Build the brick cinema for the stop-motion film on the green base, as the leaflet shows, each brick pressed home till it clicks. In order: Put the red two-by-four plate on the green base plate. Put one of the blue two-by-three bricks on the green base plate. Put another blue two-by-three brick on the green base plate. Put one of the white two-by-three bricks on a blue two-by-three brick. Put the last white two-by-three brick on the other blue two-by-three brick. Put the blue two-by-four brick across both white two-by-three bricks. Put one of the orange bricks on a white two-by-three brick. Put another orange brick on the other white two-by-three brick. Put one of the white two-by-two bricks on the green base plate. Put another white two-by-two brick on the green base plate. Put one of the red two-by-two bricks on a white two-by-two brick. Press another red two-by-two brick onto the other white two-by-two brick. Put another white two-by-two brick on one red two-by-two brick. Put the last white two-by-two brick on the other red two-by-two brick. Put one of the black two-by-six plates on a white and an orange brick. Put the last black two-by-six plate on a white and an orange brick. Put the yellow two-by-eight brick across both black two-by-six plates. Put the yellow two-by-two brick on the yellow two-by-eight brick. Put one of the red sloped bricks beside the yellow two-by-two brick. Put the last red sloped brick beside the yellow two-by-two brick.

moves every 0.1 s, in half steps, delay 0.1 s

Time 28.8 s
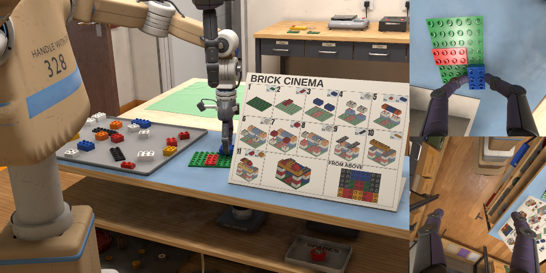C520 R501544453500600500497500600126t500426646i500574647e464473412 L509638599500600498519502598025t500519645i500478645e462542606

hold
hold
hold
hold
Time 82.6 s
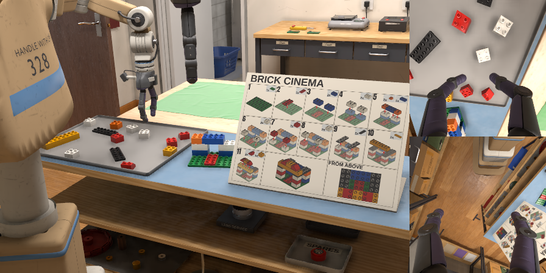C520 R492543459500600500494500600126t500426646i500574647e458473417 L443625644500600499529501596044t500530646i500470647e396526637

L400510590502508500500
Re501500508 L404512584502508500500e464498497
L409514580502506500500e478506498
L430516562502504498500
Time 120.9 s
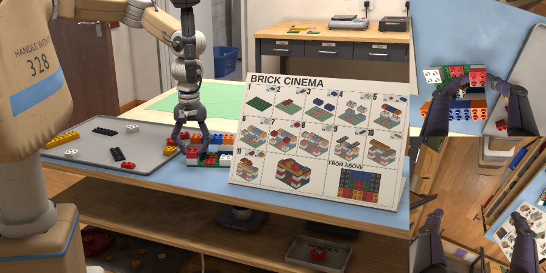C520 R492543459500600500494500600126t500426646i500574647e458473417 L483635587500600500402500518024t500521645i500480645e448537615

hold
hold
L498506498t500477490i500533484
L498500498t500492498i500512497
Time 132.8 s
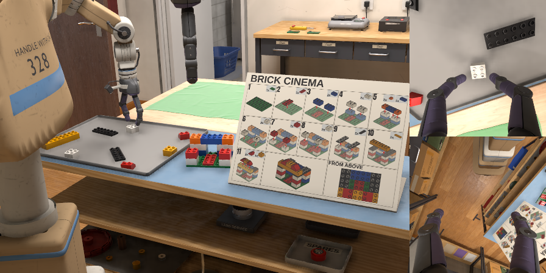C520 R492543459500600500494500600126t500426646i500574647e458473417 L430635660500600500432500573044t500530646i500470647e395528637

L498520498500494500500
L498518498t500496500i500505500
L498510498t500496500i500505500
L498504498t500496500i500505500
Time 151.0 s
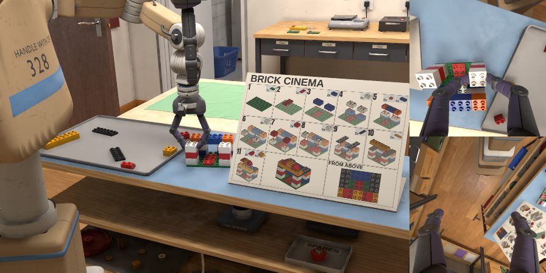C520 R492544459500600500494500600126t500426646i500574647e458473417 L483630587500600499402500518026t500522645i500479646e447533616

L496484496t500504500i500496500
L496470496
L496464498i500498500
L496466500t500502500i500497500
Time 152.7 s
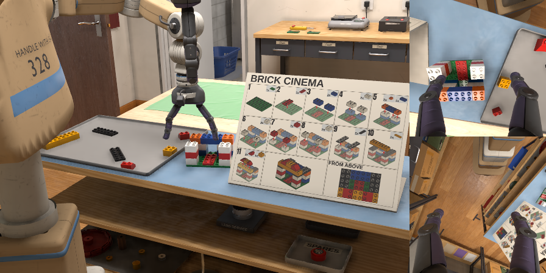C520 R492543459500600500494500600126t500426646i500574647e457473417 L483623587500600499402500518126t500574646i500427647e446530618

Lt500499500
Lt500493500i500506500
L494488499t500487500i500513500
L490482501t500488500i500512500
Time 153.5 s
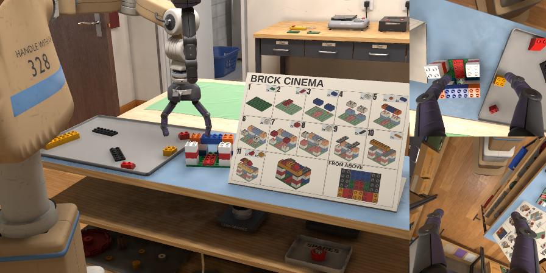C520 R492543459500600500494500600126t500426646i500574647e458473417 L478621589500600499402500517097t500558646i500445647e442529621

L469500509500490500500t500494500i500512497
L467502509500492500500t500492500i500512492
L467502509500492500500t500492500i500513487
L467504509500492500500t500492499i500512487
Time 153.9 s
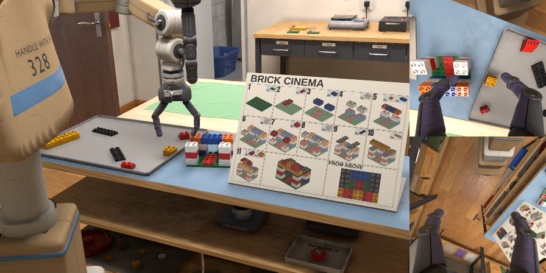C520 R492543459500600500494500600126t500426646i500574647e458473417 L472622591500600499401500511073t500550646i500461642e437529625

L467504509500492500500t500492495i500510491
L469502509502492500500t500492492i500510496
L469502509502492500500t500491489i500509498
L467504507500492500500t500488488i500506499
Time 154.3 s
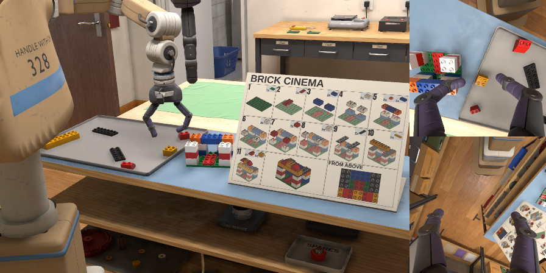C520 R492543459500600500494500600126t500426646i500574647e458473417 L466623593501600500400501506053t500541642i500472631e433529627

L467504509500490500500t500490492i500505500
L467504509500490500500t500492495
L469504509500492500500t500495499
L467504509500492500500t500495500
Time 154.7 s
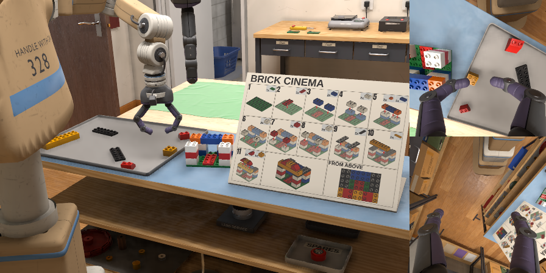C520 R492543459500600500494500600126t500426646i500574647e458473417 L459625596501600500400501498032t500528630i500479631e426530631

L467502507500492500500t500493500i500501500
L469502509500492500500t500494498i500506497
L469504509500492502500t500496500i500501500
L467504509500492502500t500497498i500508496
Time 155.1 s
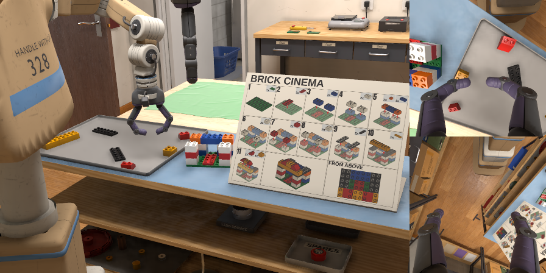C520 R492543459500600500494500600126t500426646i500574647e458473417 L452626599500600500400500492022t500521629i500482630e420530633

L469504509500492500500t500500501i500498501
L469504509500492500500
L467504509500490500500
L467504509500490500500
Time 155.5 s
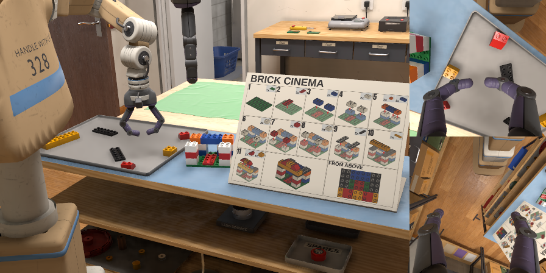C520 R492543459500600500494500600126t500426646i500574647e458473417 L446628601500600500401500486021t500520630i500482630e414530635

L467504509500492500500
L467504509500492500500
L469504507500492500500
L469504509502492500500
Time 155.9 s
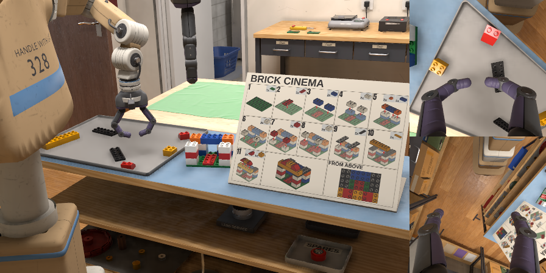C520 R492543459500600500494500600126t500426646i500574647e458473417 L440629603500600499402500480022t500520630i500481630e409530636

L469504509500492500500
L469506509500492500500
L469506509500492500500
L469506507500492500500
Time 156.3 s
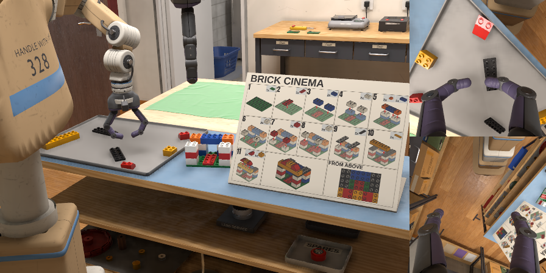C520 R492543459500600500494500600126t500426646i500574647e458473417 L433631606500600500404500473022t500520630i500481630e401529637

L469508507500492498500
L469510509500492498500
L471512508500492500500
L475514506500494500500
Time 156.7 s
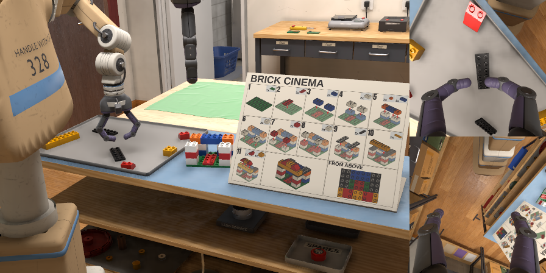C520 R492543459500600500494500600126t500426646i500574647e458473417 L427633608500600500405500468022t500520630i500481630e396528637

L486516503500496500500
L494514501
L498508498
hold
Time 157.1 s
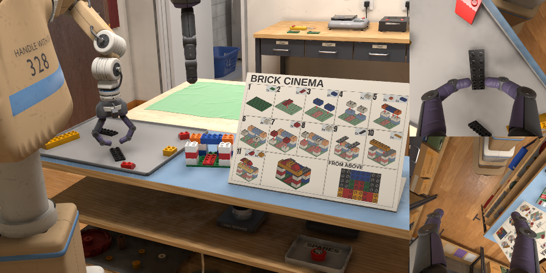C520 R492543459500600500494500600126t500426646i500574647e458473417 L424637609500600500406500465022t500520630i500481630e396529637

hold
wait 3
L500498498
hold
hold
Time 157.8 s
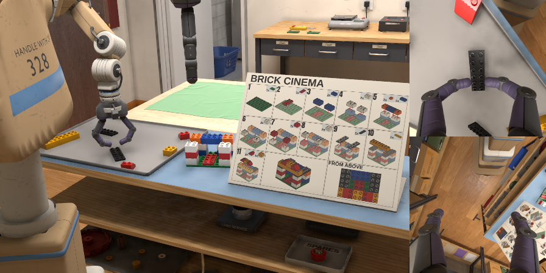C520 R492543459500600500494500600126t500426646i500574647e458473417 L425637609500600500406500465022t500520630i500481630e397529637

L498496498
hold
L498498498
L498506498
L498516498
L500522498
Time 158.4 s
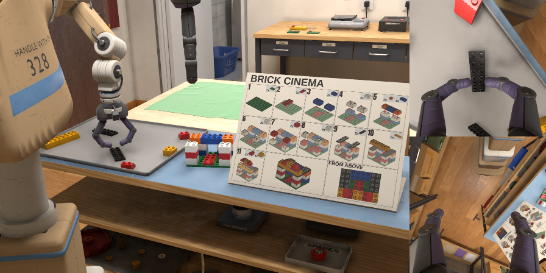C520 R492543459500600500494500600126t500426646i500574647e458473417 L425639609500600500406500465022t500520630i500481630e398530637

L498524496
L498516498
L498506498
L498500498
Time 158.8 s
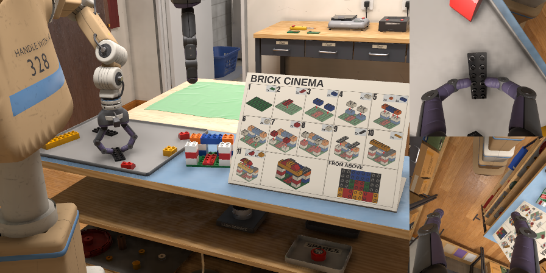C520 R492543459500600500494500600126t500426646i500574647e458473417 L425643609500600500406500465022t500520630i500481630e400532637

hold
hold
Lt500494500i500505500
hold
hold
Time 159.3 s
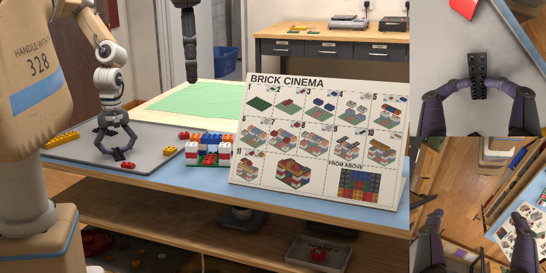C520 R492543459500600500494500600126t500426646i500574647e458473417 L425644609500600500406500465017t500517630i500483631e401532637

Lt500501499i500501499
Lt500499498i500505497
Lt500497497i500508496
L498496498t500495497i500508496
L498482498t500494497
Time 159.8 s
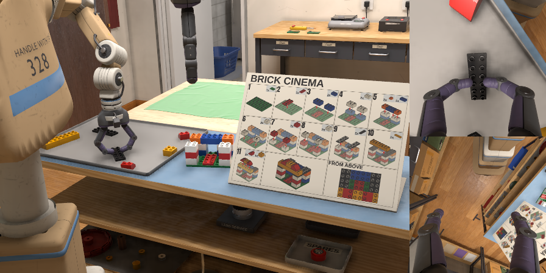C520 R492543459500600500494500600126t500426646i500574647e458473417 L425644609500600500406500465017t500518630i500484630e400532637

L504466496
L525452492500504500500
L547446488500510500500
L572452482502514500500
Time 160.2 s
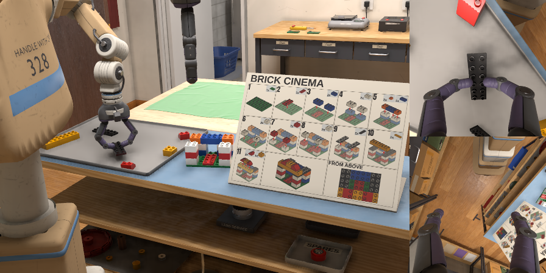C520 R492543459500600500494500600126t500426646i500574647e458473417 L429636608500600499405500467017t500517630i500484630e400530637

L590462480502518500500e581502491
L598472476500520500500
L602478477500520500500
L599482474502518502500
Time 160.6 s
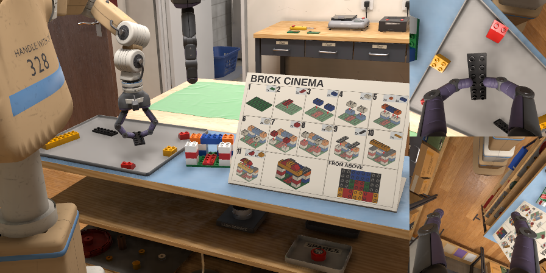C520 R492543459500600500494500600126t500426646i500574647e458473417 L448629604500600499402500480017t500517630i500484630e417530634

L598482476502518500500
L600482477500518500500
L598482476500518500500
L601482475502520498500
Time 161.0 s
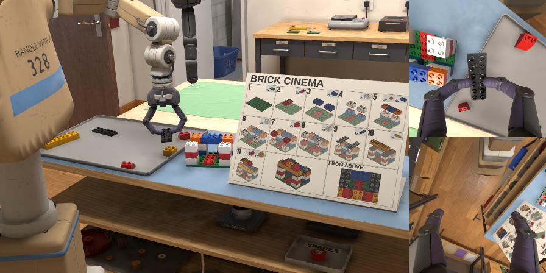C520 R492543459500600500494500600126t500426646i500574647e458473417 L470626599499600499400499494017t500517630i500484630e435530626

L598482476502520498500e573488444
L599482474500518498500
L598484476500518498500
L592490478502518498500
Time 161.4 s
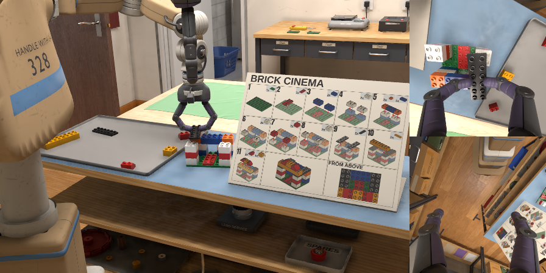C520 R492543459500600500494500600126t500426646i500574647e458473417 L492623594499600499400499508017t500517630i500484630e451529613

L578496481502516498500
L556506485500510498500
L531516491500504498500
L510518497502502498500
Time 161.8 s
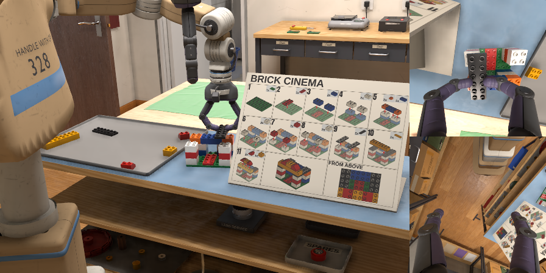C520 R492543459500600500494500600126t500426646i500574647e458473417 L507624591499600499402499517017t500517630i500484630e460531599

L500514498
L496508500
L496504500
hold
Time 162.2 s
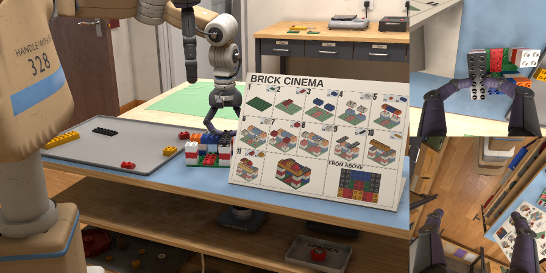C520 R492543459500600500494500600126t500426646i500574647e458473417 L508627591500600500402500518017t500517630i500484630e461532598

hold
hold
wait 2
L494494497
hold
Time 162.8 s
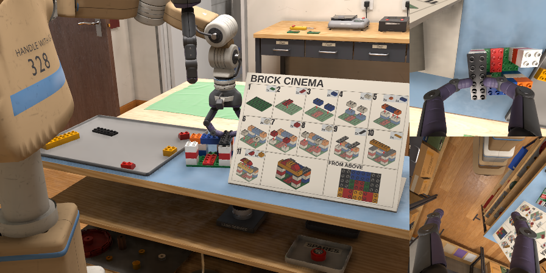C520 R492543459500600500494500600126t500426646i500574647e458473417 L508627591500600500402500518017t500517630i500484630e460533598

L494496499
hold
hold
L498498498500500502500
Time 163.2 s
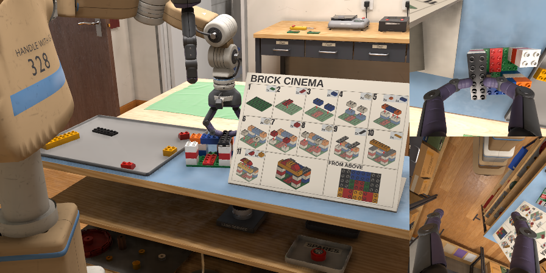C520 R492543459500600500494500600126t500426646i500574647e458473417 L508627591500600500402500518017t500517630i500484630e460532599

L498500498500500504500
L496500496
hold
L494498499
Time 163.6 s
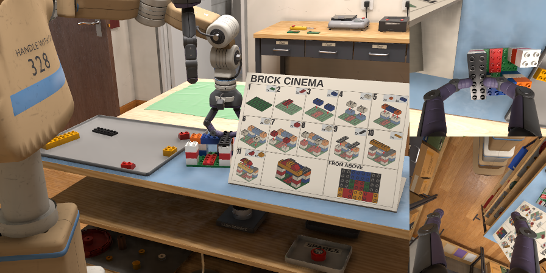C520 R492543459500600500494500600126t500426646i500574647e458473417 L508628591498600500402498518017t500517630i500484630e461533597

L494498503
L498498502
L500498498
L498500496
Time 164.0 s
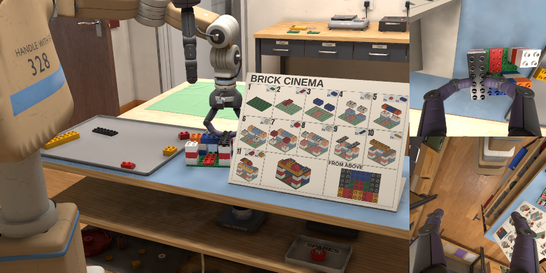C520 R492543459500600500494500600126t500426646i500574647e458473417 L508628591498600500402498518017t500517630i500484630e461533596

L494504496
L494518496
L494530496
L494528496
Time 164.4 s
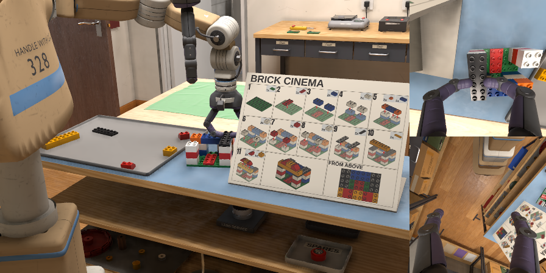C520 R492543459500600500494500600126t500426646i500574647e458473417 L508630591498600500402498518018t500518628i500483628e462535595

hold
hold
hold
L494520497
